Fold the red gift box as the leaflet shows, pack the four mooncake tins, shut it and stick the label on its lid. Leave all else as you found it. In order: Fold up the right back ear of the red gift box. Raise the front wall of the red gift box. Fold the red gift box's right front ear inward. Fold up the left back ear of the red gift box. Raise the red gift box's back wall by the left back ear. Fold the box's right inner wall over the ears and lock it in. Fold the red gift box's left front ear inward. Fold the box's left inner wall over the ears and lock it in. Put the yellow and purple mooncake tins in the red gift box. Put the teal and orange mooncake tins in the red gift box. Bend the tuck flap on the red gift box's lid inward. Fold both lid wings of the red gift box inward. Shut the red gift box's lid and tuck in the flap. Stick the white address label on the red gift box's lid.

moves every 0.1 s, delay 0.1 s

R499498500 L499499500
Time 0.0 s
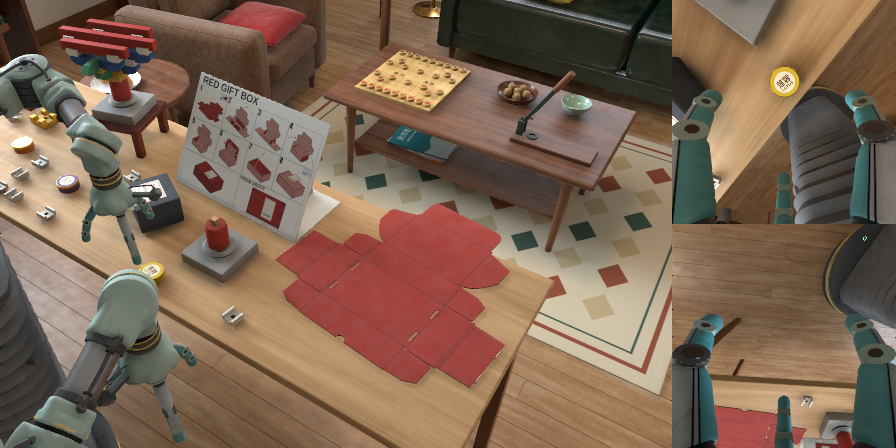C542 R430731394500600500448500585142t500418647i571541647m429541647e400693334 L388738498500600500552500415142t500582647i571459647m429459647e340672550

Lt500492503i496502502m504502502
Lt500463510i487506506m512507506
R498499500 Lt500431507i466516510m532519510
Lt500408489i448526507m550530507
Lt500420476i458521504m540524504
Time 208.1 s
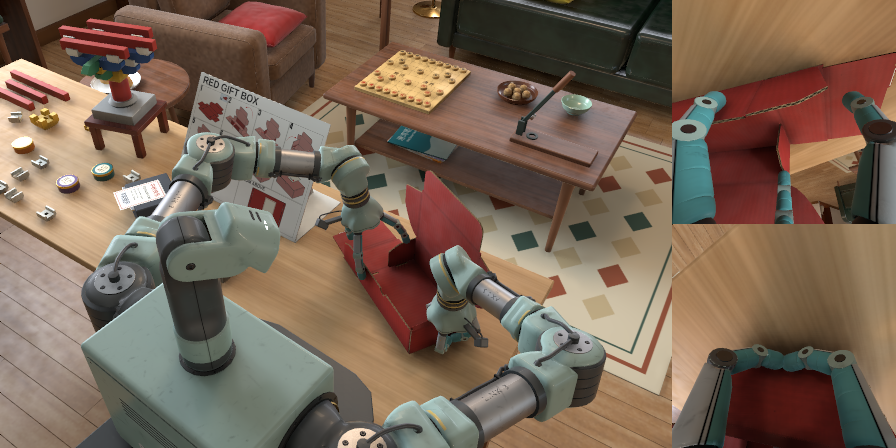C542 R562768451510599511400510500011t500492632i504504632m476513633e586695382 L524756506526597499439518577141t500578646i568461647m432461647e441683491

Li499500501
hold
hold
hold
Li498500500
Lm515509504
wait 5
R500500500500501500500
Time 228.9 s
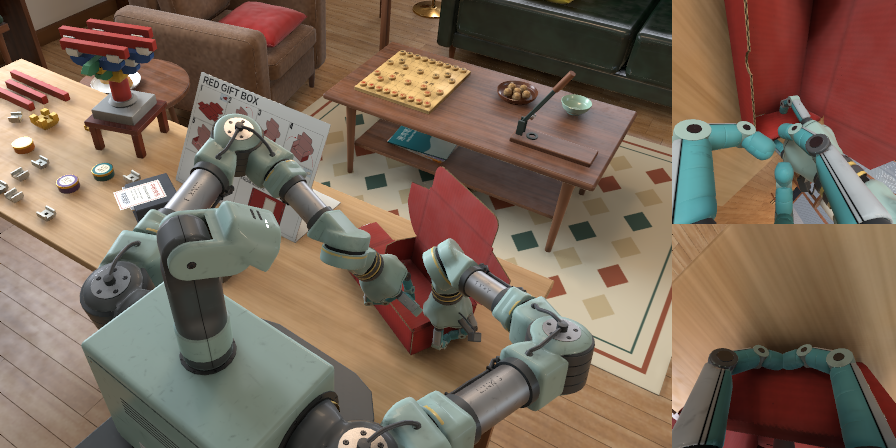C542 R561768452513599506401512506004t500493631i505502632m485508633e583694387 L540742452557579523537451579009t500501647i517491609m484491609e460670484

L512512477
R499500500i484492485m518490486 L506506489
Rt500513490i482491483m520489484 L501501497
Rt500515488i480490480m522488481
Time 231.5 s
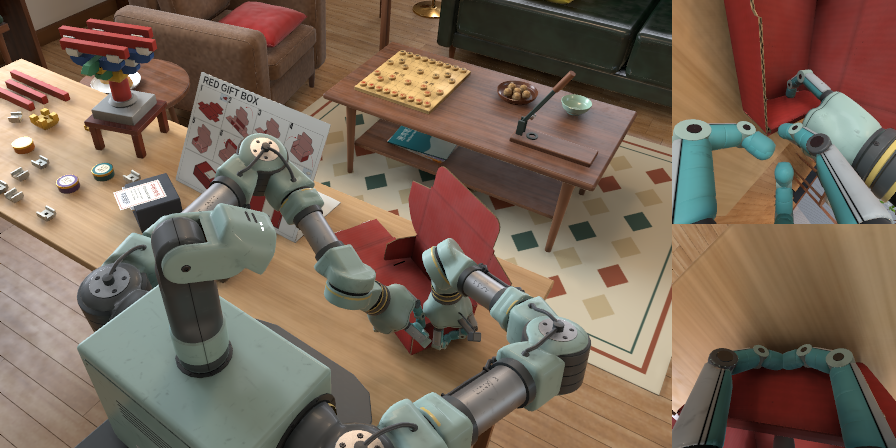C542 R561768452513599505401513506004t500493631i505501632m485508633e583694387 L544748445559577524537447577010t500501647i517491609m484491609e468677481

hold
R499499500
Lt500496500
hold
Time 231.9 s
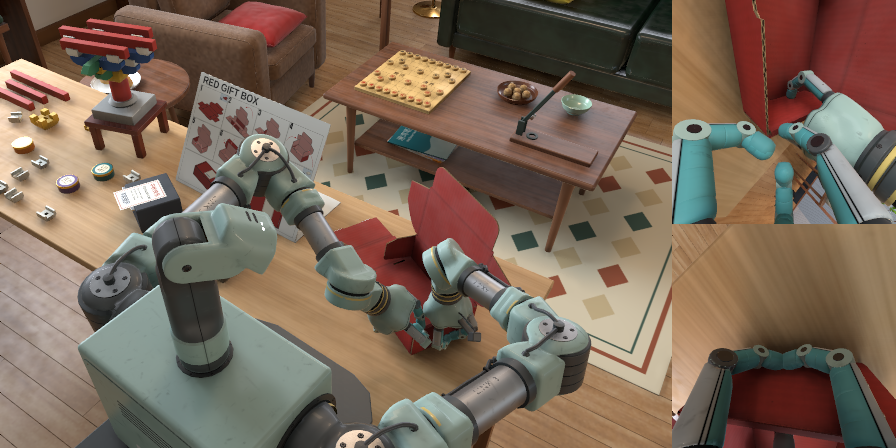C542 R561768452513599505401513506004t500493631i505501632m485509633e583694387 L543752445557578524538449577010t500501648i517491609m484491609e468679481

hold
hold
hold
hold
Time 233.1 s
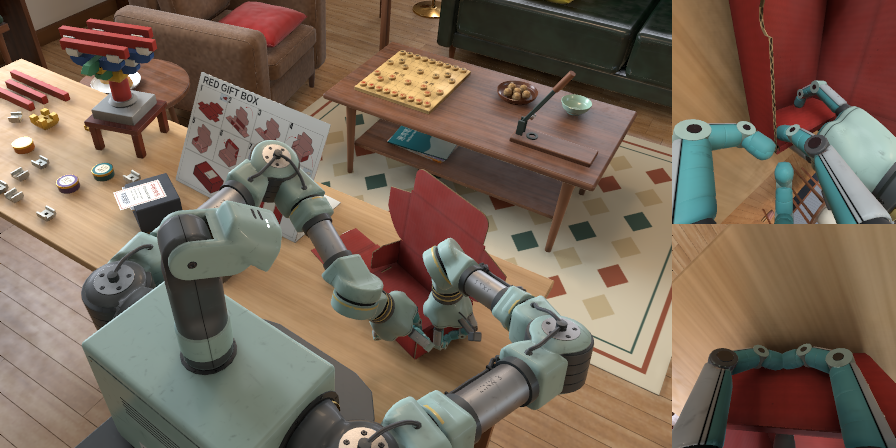C542 R561768452513599505401512506004t500493631i505501632m485510634e583693387 L543752446553579531526450583011t500498646i517491609m484491609e473678478

L502479495t500502500
L502478494
L501484496t500501501
L500491498
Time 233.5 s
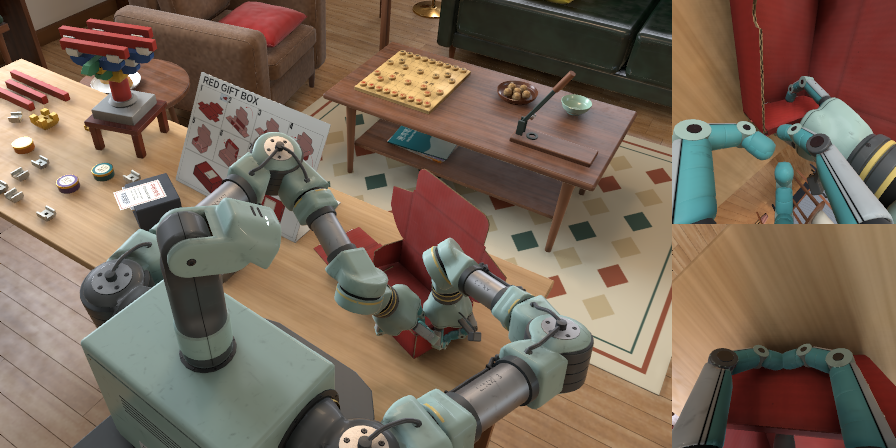C542 R561768452513599505401512506004t500493631i505501632m485509634e583693387 L544746444552579532525450583009t500500646i517491609m484491609e474673477

hold
hold
hold
L491492510500503499500
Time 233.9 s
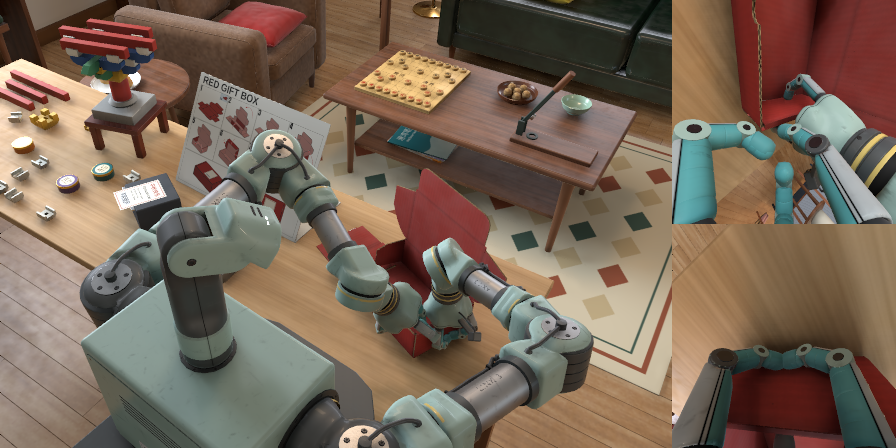C542 R561768452513599505401512506004t500493631i505501632m485509634e583693387 L544745444552579532525450583009t500500647i517491609m484491609e474673477

L484485521499506500500
L479483531495504501500
L479486534489499504500
Rt500512491i483492484m519488483 L481490534485494506500
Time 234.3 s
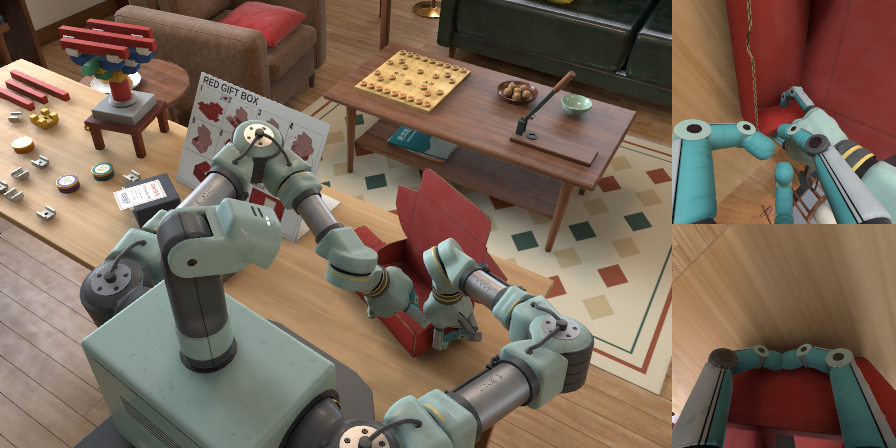C542 R561768453513599505401512506004t500493631i505501632m485509634e583693387 L539741453552581526529455584009t500500647i517491609m484491609e461671484

Rt500511492i485493486m517489485 L482491534483493506500
L482492534483493506500
R500499499 L482492535483493506500
R504499497501496500500 L482491535483492506500
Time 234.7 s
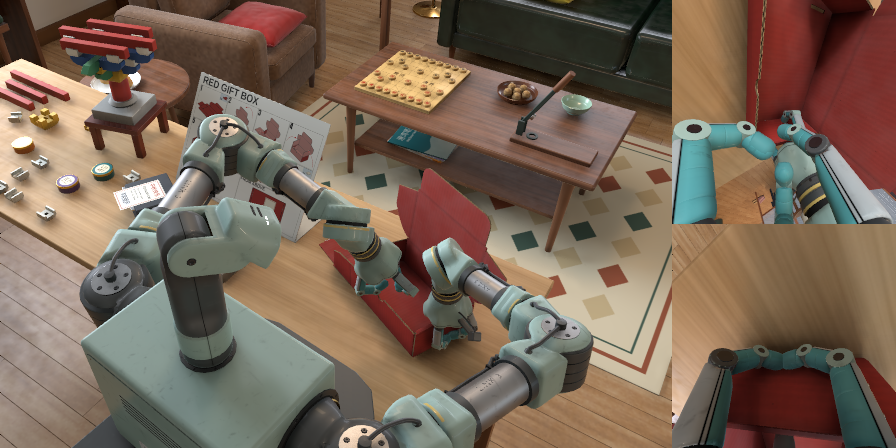C542 R561768453513599505401512506004t500493631i505501632m485509633e583693387 L533739465543589513524475594009t500500647i517491609m484491609e447672490

R509499494501492500500 L480492535483491506500
R514499492500488500500 L472495535485488505500
R515499491500487500500 L462498535487484504500
R514499492500487500500 L454500536489481502500
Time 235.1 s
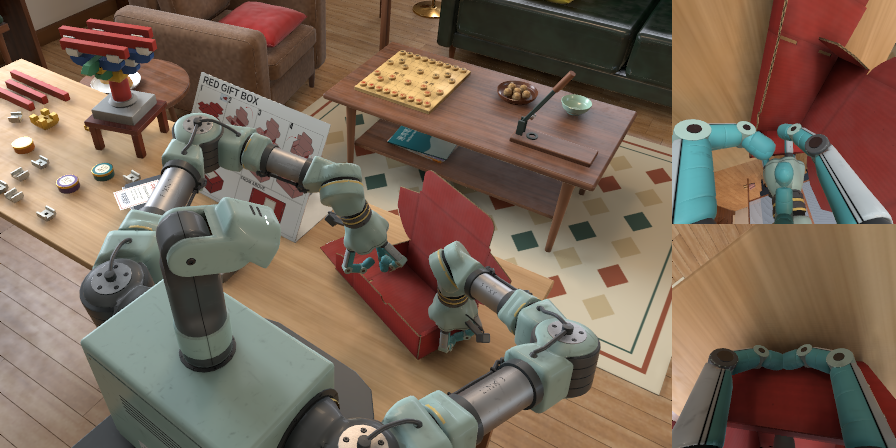C542 R565768451512599507401512495004t500493631i505502632m485509633e585693384 L524737477536593501512494599009t500500647i517491609m484491609e434673492

R513499492500487500500i484492485m518489484 L450501536489480502500
R513499492500487500500t500512491i483491484m519489483 L450502537489479502500
R513499493500487500500t500513490i482491483m520488482 L453501534490480502500
R513499493500487500500 L467500524493486501500
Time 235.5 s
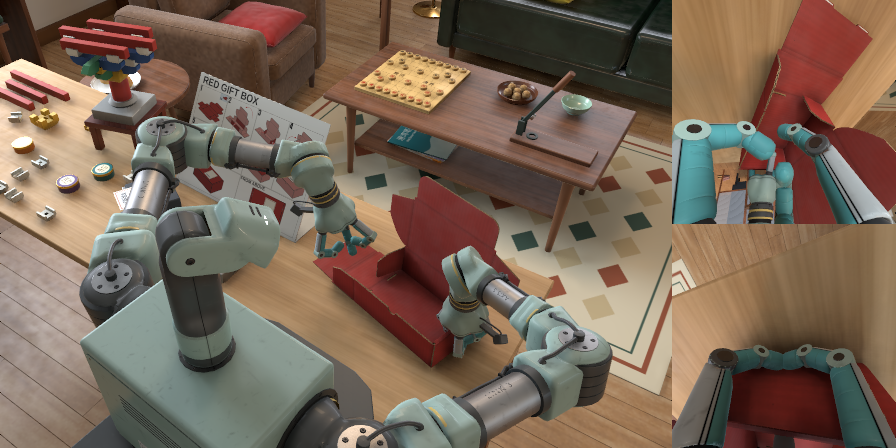C542 R569768448511599509403512480004t500493631i505502632m485509633e588692379 L507738490534594498488507599009t500500647i517491609m484491609e417676493

R513499494501487500500t500511492i485492486m517490485
R512499494501487500500 L496499502499498501500
R511499494501488500500m517490486
R507499495500491500500
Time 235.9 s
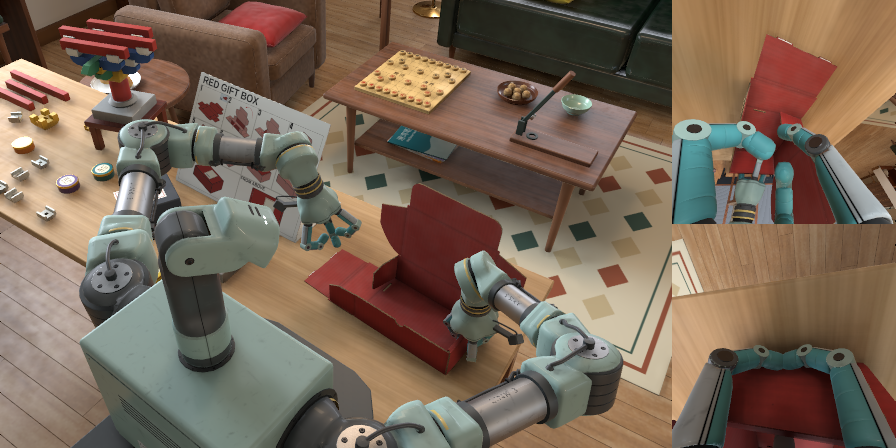C542 R574768447509599511407513465004t500493631i505502632m485509633e590691376 L503738493534594497481510598009t500500647i517491609m484491609e413677492

Ri484492485m518489485 L500499499
Ri485492486m517490486
hold
hold
hold
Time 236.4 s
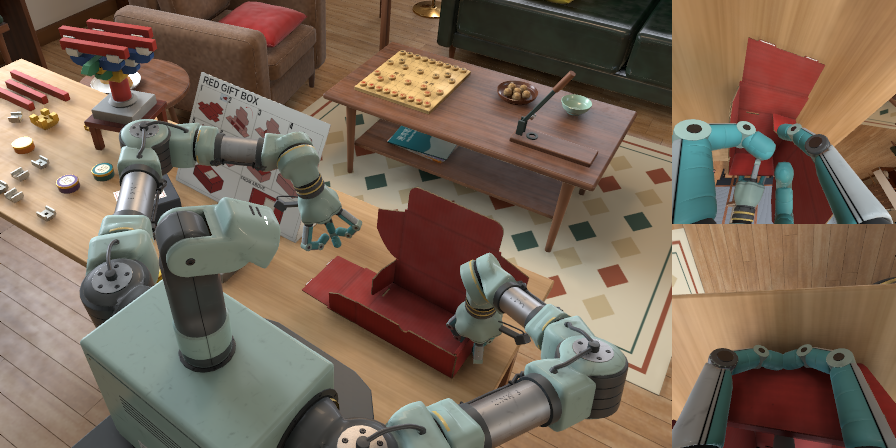C542 R574768446509599511409513461004t500493631i505502632m485509633e590691375 L503738493534594497481510598009t500500647i517491609m484491609e413677492

hold
R500499499
L501498498
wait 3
Rt500508494i488494490m514492490
R500498499t500503498i496498497m505497497
R499497499t500499500i501500500m499500500
Rt500498500i502501500m498501500
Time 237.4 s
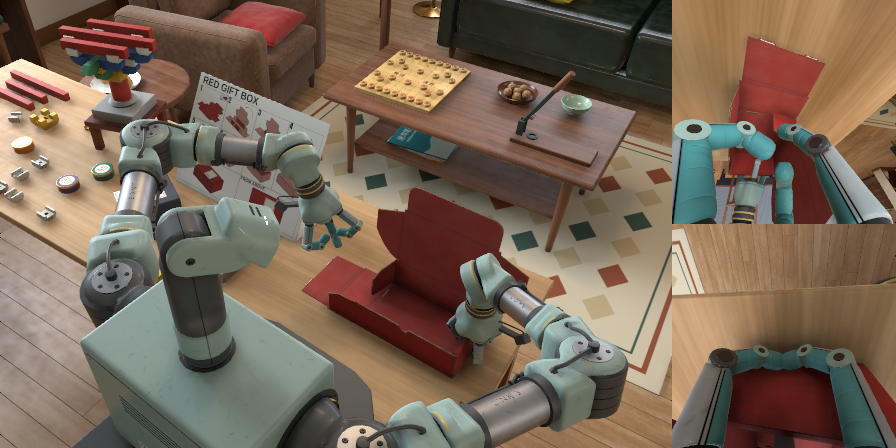C542 R575768446509599511409513461005t500492631i505502632m484509634e590691375 L504738493534594497481510598009t500500647i517491609m484491609e413676492

R498497499t500497500i503501500m497502500
R498497499t500496499i503502499m497502499
R498496499t500487502i513508500m490506499 L499499499
Rt500487501i512508500m493504499
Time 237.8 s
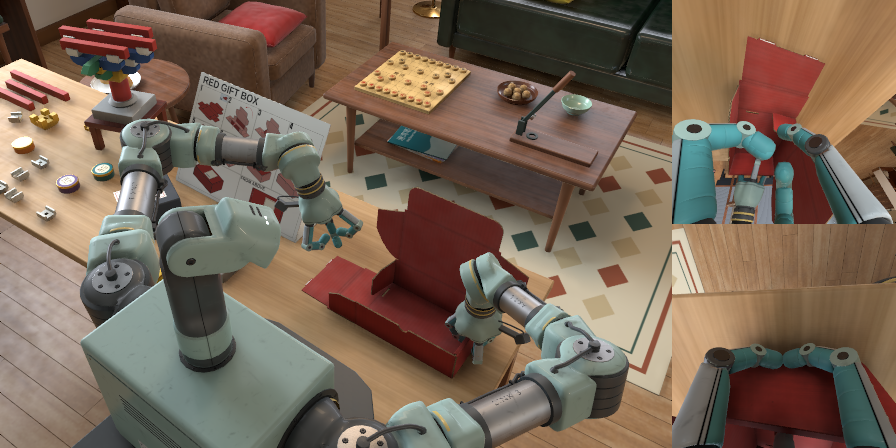C542 R574768446509599511409513461013t500488631i509504632m481511633e590690375 L504738493534594497481510598009t500500647i517491609m484491609e413676492

R499497499i510507501m497502500
R499497499m503499500
Rm504498500
hold
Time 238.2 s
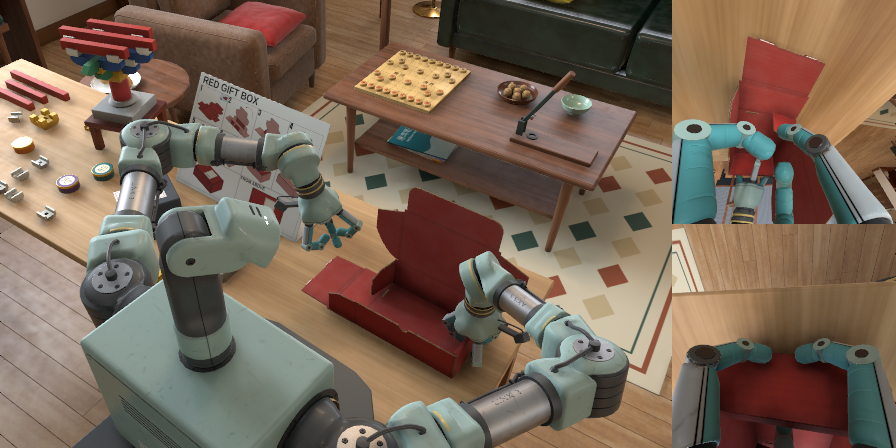C542 R574767446509599511409513461033t500476632i520511632m477513633e590690375 L504738493534594497481510598009t500500647i517491609m484491609e413677492

hold
hold
R495488492
R490477485
R490465484
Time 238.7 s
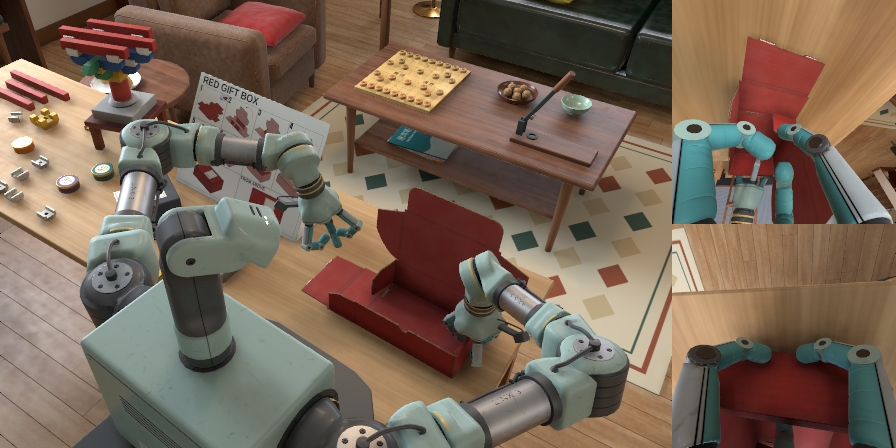C542 R573765445509599511409513461031t500476632i520512633m479512633e591688374 L504738493534594497481510598009t500500647i517491609m484491609e413677492

R492460488
R495458492
R494458495
R484461502
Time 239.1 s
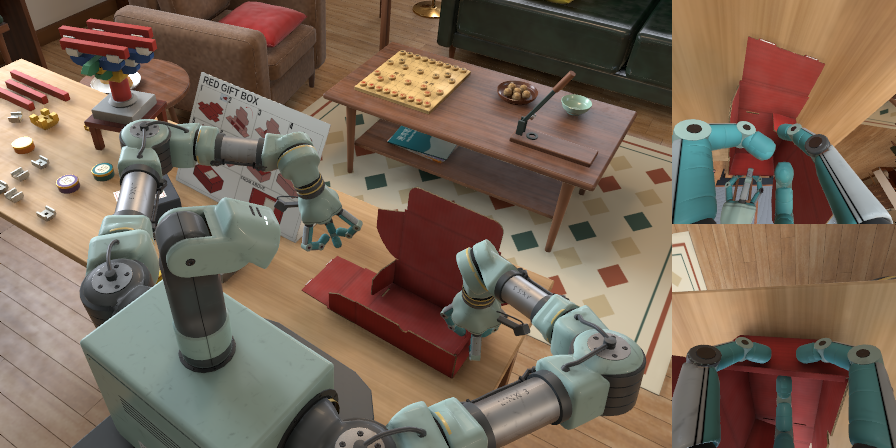C542 R570752441509599511409513461031t500476632i520512633m479512633e593680371 L504738493534594497481510598009t500500647i517491609m484491609e413677492

R474466509
R475478509
R485489505
hold
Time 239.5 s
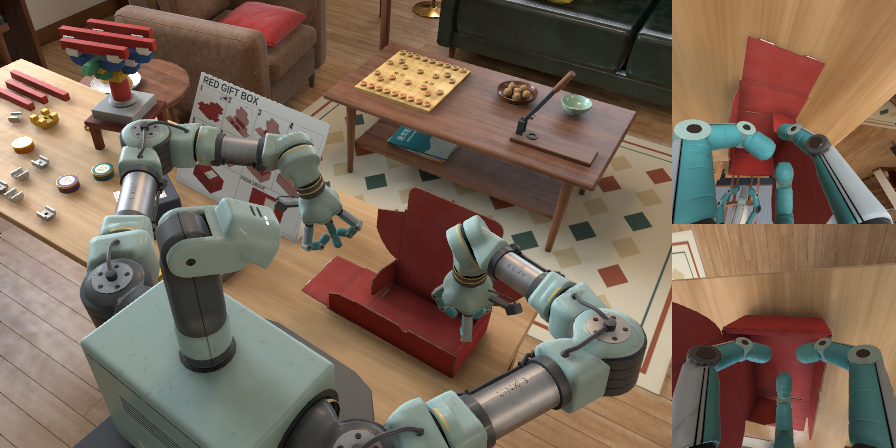C542 R563742444509599511409513461031t500476632i520512633m479512633e590674376 L503738493534594497481510598009t500500647i517491609m484491609e413677492

hold
hold
hold
hold
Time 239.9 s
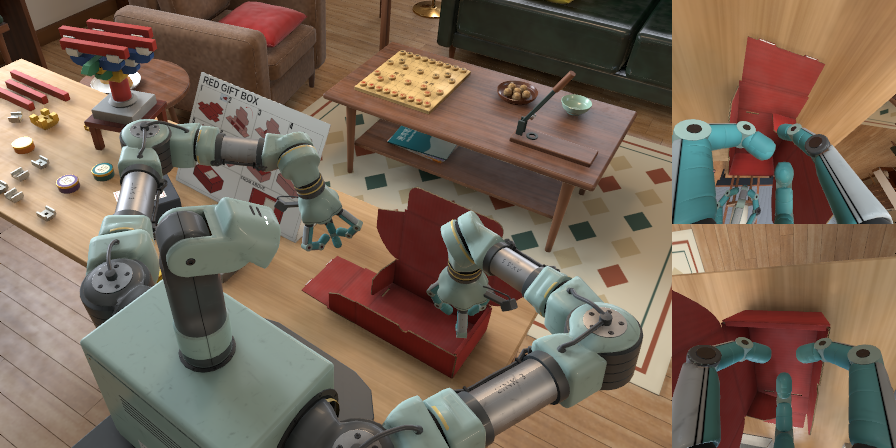C542 R563742444509599511409513461031t500476632i520512633m479512633e590674376 L504738493534594497481510598009t500500647i517491609m484491609e413677492

Rt500509504i497499503m504498503
Rt500526508i496500515m503498514
Rt500542504i497502521m501499521
Rt500547494i494501518m504497518
Rt500534490m505496509
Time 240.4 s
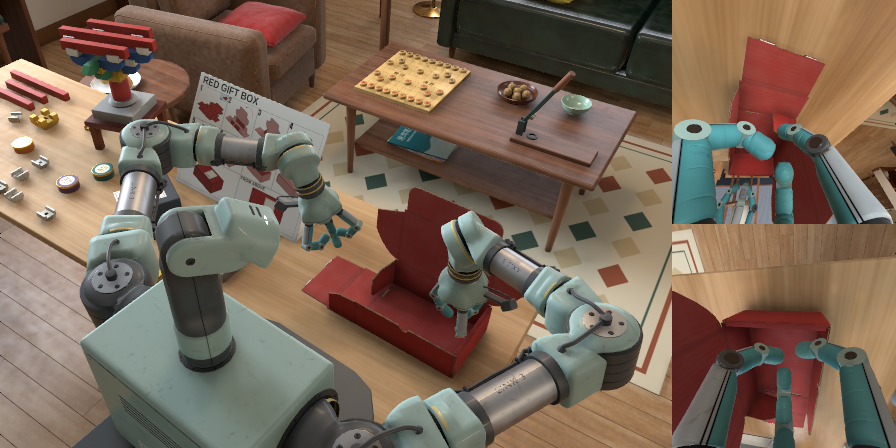C542 R563742444509599511409513461021t500507641i520514651m479512651e590674376 L504738493534594497481510598009t500500647i517491609m484491609e413677492

Ri493498502
Rt500504497i496498499m503498499
Rt500497502i496497496m504498496
Rt500483512i497495485m504498485
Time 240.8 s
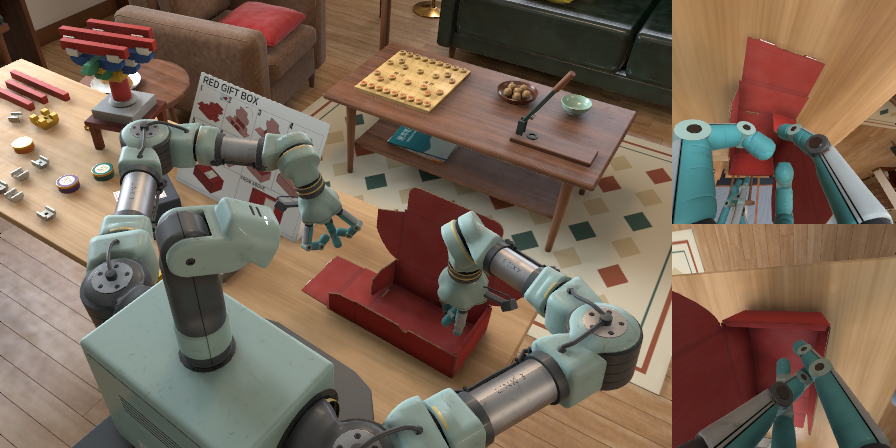C542 R563742444509599511409513461029t500532632i513512655m484508655e590674376 L504738493534594497481510598009t500500647i517491609m484491609e413677492

Rt500477513i500496467m502500467
Rt500477511i504498459m498502459
Rt500483506i507503470m494504468
Rt500486506i504504480m497504481
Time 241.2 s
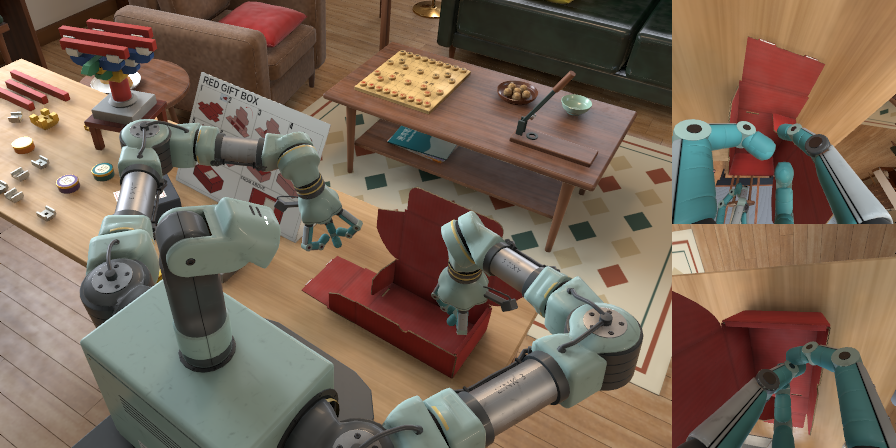C542 R563742444509599511409513461014t500515641i514505623m486506622e590674376 L504738493534594497481510598009t500500647i517491609m484491609e413677492

Rt500492503i503503495m497503496
Rt500495501i502502497m498502498
R499499501501499501500i501501498 L500499497500499500500
R495502508502494503500 L498500490499493499500
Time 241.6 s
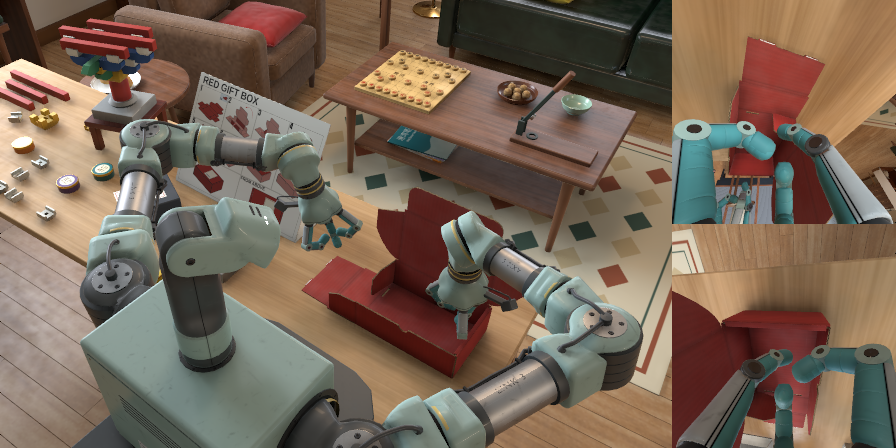C542 R563742444509599511409513461009t500501646i516509610m484509610e590674376 L504738493534594497481510598009t500500647i517491609m484491609e413677492

R489506516505488506500 L497502482497486498500
R485509521506483508500 L495504476496480497500
R484510523507481509500 L495505474496478497500
R484510524507480510500 L495504474496478498500
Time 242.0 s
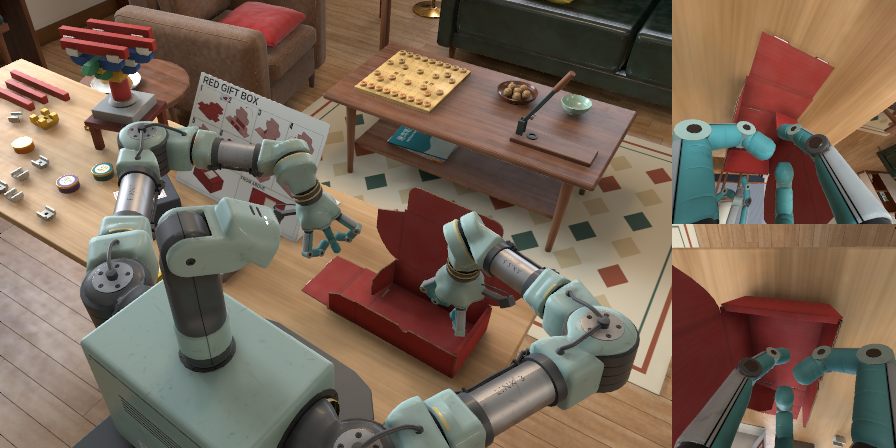C542 R559744450500599516414509449009t500500647i516510608m484510609e590679377 L502739488536593500466514593009t500500647i517491609m484491609e411679492

R484512523507482509500 L495504474495478498500
R489521516505487507500 L495505474495478498500
R494532508 L495505474495478497500
R498540501 L495505474496478497500
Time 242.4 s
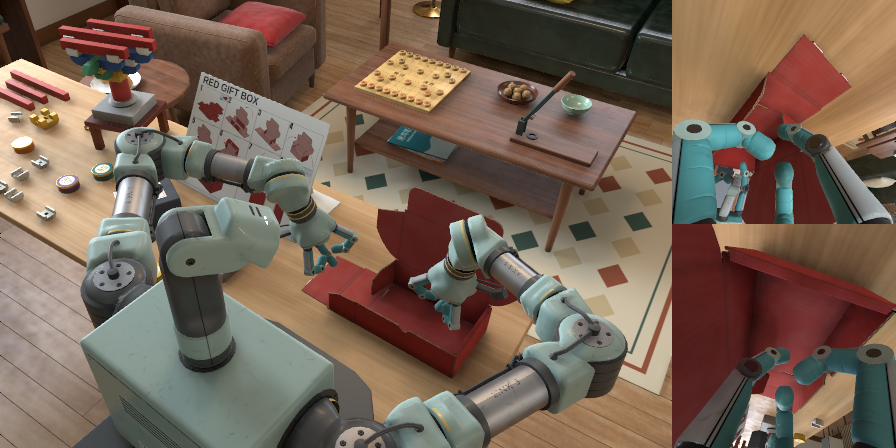C542 R554750457487597522425505434009t500500647i516510608m484510609e588687379 L501741480538593504444519580009t500500647i517491609m484491609e410682492

R499541499501500500500 L495505473495477498500
R500534498 L495511467494477499500
R500525499 L495516463493479500500
R500519499 L496515470494485501500
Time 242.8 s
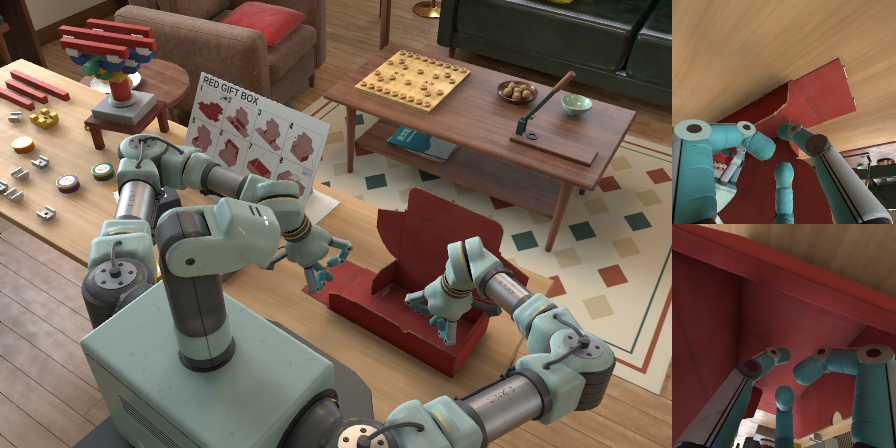C542 R554764458486596522425505434009t500500647i516510608m484510609e587695379 L499744470538592509425525561009t500500647i517491609m484491609e413687492

R500516499
R500511499
hold
hold
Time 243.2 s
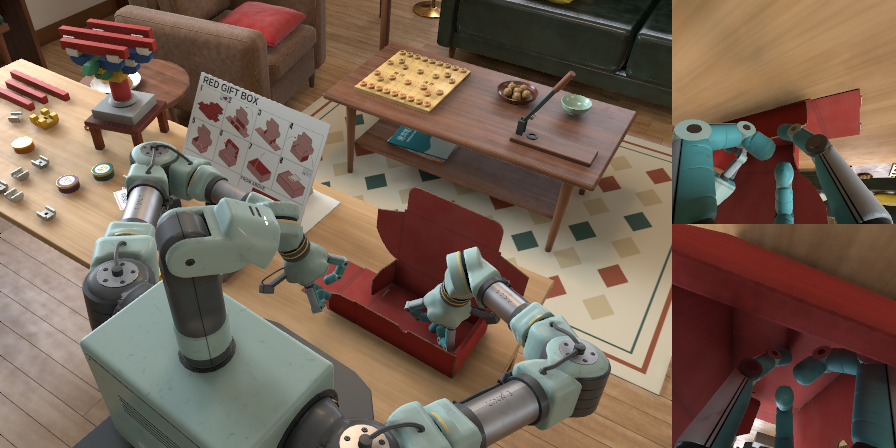C542 R555767458487596524425506434011t500503644i516510608m484510609e587697379 L498747464536593509419527552009t500500647i517491609m484491609e415689492

hold
hold
Rt500496503
Rt500495504 L502508499
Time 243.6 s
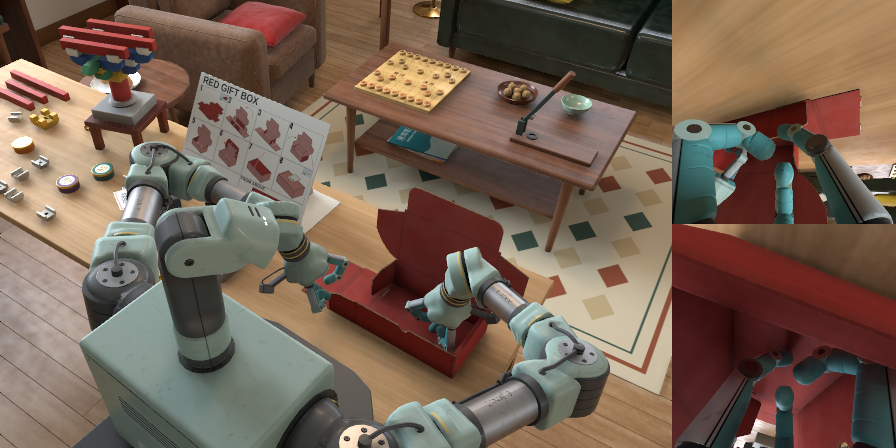C542 R555767458487596524425506434011t500503644i516510608m484510609e587697380 L498748464536593509419527552009t500500647i517491609m484491609e415689492

L505525498
Rt500494504 L508532505499501498500
Rt500493505 L511523520497503495500
Rt500492505 L515509532496506493500
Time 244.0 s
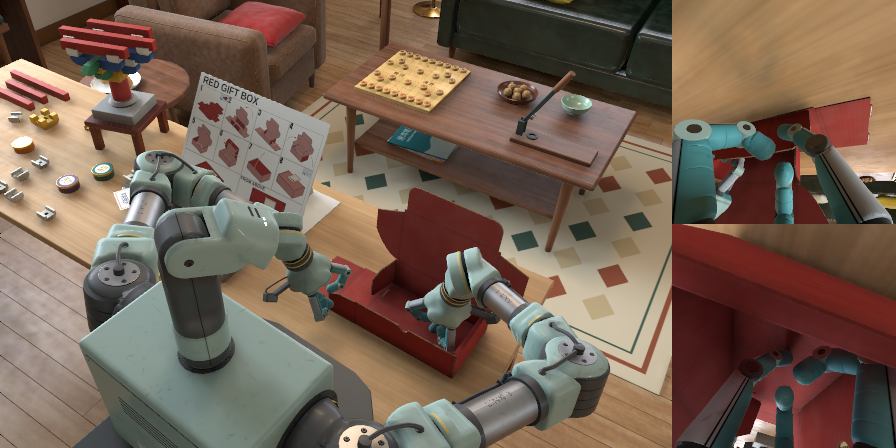C542 R555767458487596524425506434011t500503644i516510608m484510609e587697380 L500756466538592507420529553009t500500647i517491609m484491609e415695491

Rt500492506 L521500534495510491500e488503498
Rt500491506 L526498526495513491500
Rt500490506 L532497519495515491500
L535498509494514495500
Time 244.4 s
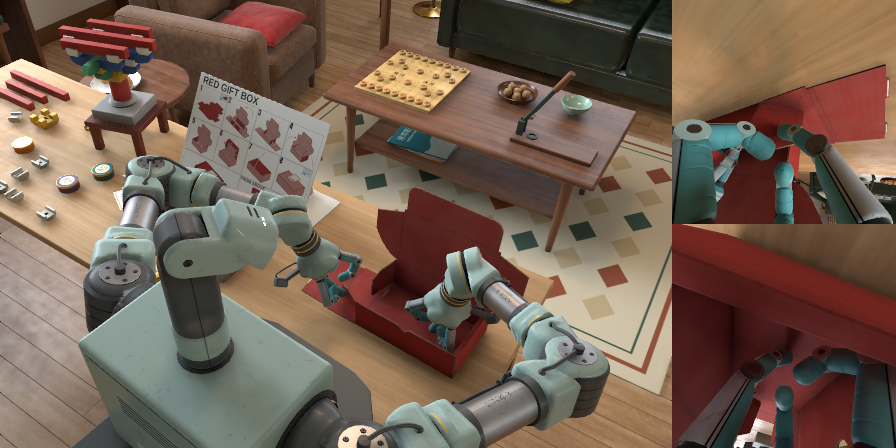C542 R555767458487596524425506434011t500503646i516510608m484510609e587697379 L509756476547588495431540561009t500500647i517491609m484491609e413696491

L538498500492510501500
Rt500489506 L537498491491506507500
L534497484491504512500
Rt500488506 L527497478492503514500
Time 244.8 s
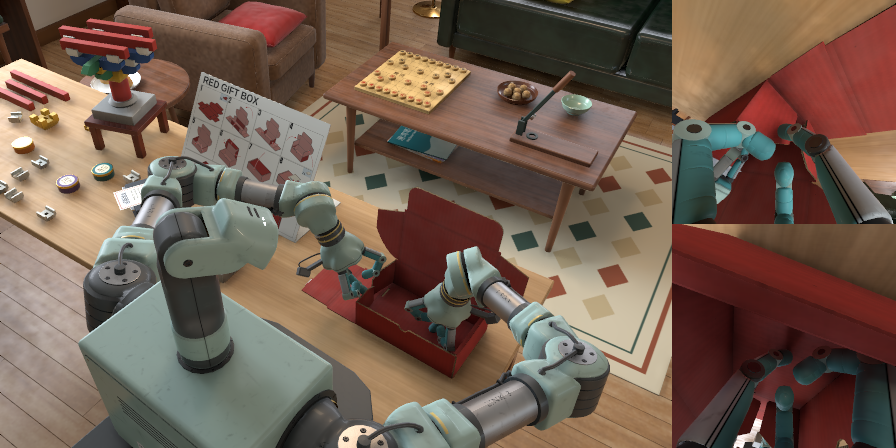C542 R555767458487596524425506434011t500503646i516510608m484510609e587697379 L521756474541589482435543563009t500500647i517491609m484491609e427696492

L520497473494504515500
Rt500487506 L512498468496505514500
Rt500486506 L505500461498506512500
L500501464500505509500
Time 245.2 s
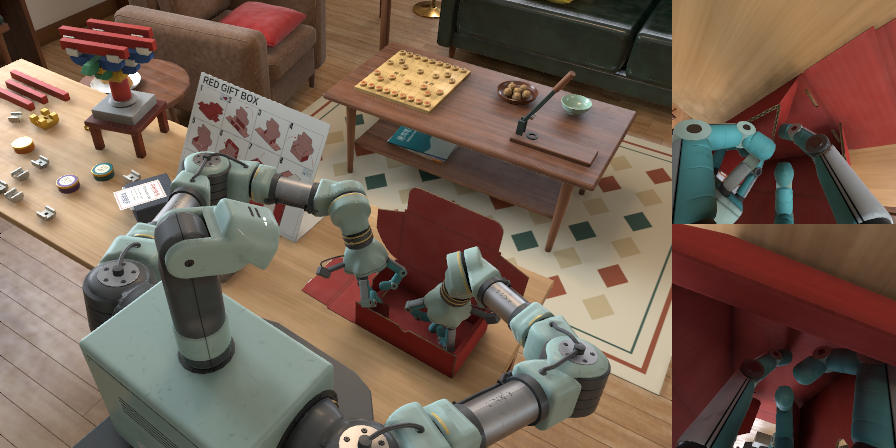C542 R555767458487596524425506434010t500502646i516510608m484510609e587697380 L526756464525594475432535565009t500501647i517491609m484491609e442693490

Rt500486507 L498501475t500499499
Rt500486507
hold
Rt500485508 L499500504500499499500
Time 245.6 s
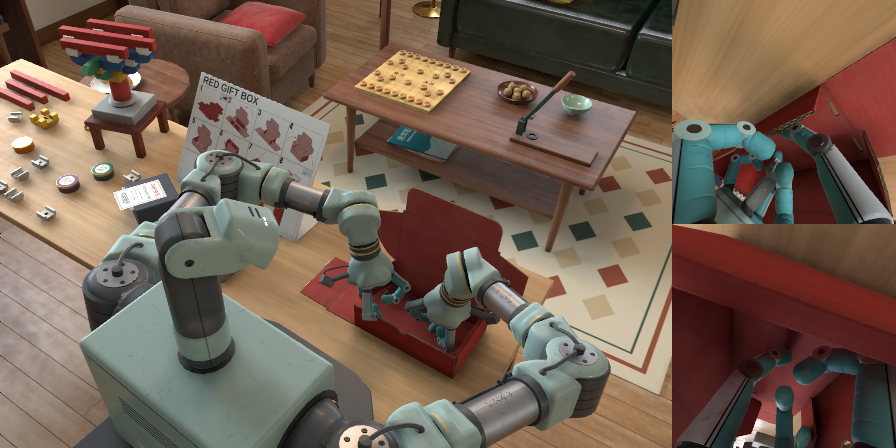C542 R554767458487596523425506434011t500502645i516510608m484510609e587697379 L525756458520595476432531567010t500502647i517491609m484491609e446692489

Rt500484508 L498499515501498498500t500497498
L498499527502496496500
Rt500483508 L498498534503496495500
L492498537503495493500
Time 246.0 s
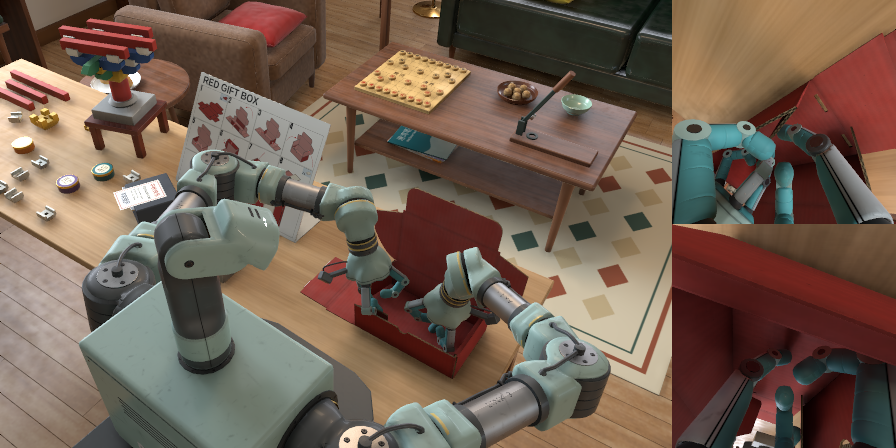C542 R554767458486596523425506434010t500502646i516510608m484510609e587697379 L525756465524595478431533565010t500499646i517491609m484491609e442692490

Rt500482508 L483498538503495492500e466499505
L476492533504495493500t500501501e462495505
L476482522506496497500
Rt500481508 L479472511508498500500
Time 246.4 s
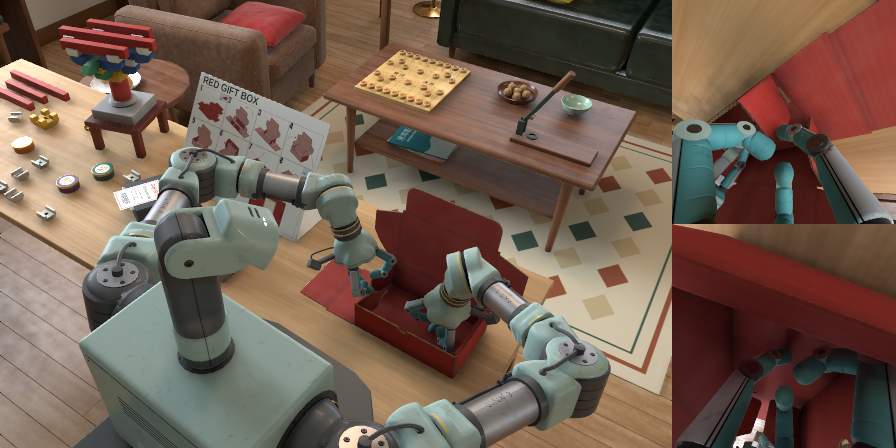C542 R554767458487596523425506434010t500501646i516510608m484510609e587697379 L519754476533593484431535563009t500500646i517491609m484491609e430691492

L482467506509498502500
L477473511508498502500
L466483523504497503500
L455493534500496504500
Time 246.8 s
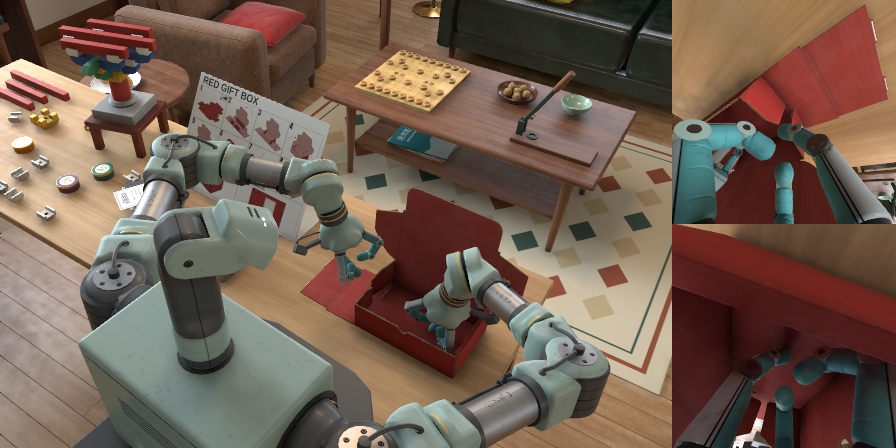C542 R554767458486596523425505434010t500501646i516510608m484510609e587697380 L511744481531595493428528564009t500500646i517491609m484491609e423683493

L450498540498495505500
L458499533498496504500
L475499520
hold
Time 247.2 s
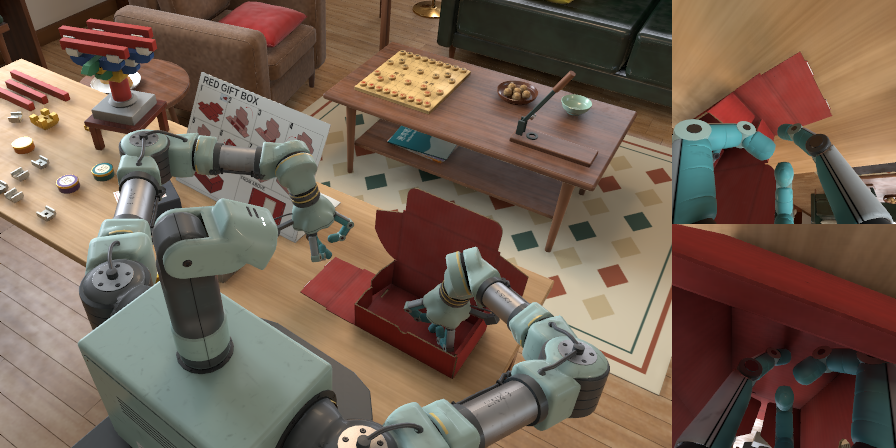C542 R554767458487596523425506434010t500501646i516510608m484510609e587697379 L497744493527596493424526560009t500500646i517491609m484491609e411682492

Rt500482509
hold
hold
Rt500480509
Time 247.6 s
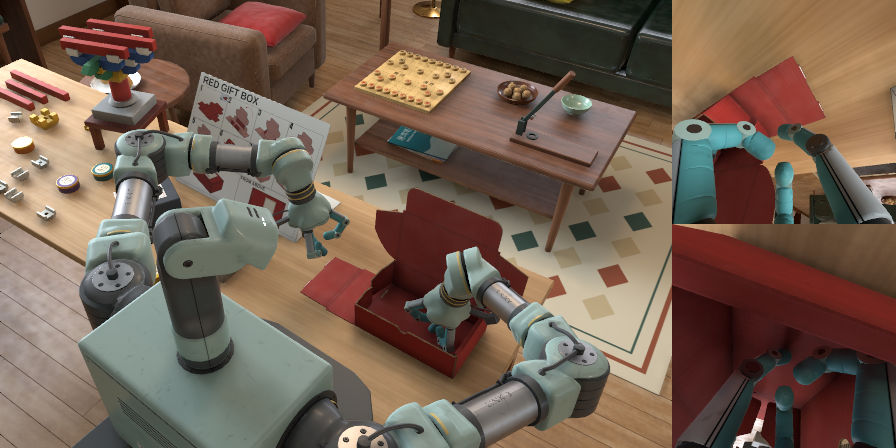C542 R554766458486596523425505434010t500501646i516510608m484510609e587697379 L496744493527596493424526560009t500500646i517491609m484491609e410682492

hold
L501500500
hold
Rt500479508
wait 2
Lt500504502i501499504m499499504
Lt500521507i508495521m492495521
Lt500552508i529483537m471483537
